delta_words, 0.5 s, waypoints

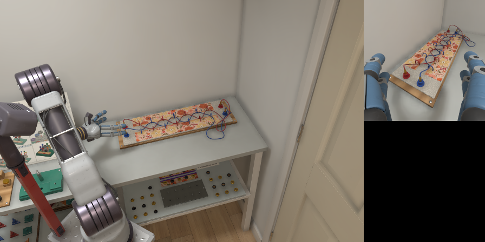R -365 923 1051, 67 26 69, 72 -2 -69, 126, tips 18 -74 147, 18 74 147, -18 74 147, -18 -74 147. Camera 1082, -3 66 75, 100 5 0

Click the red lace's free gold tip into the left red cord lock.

done
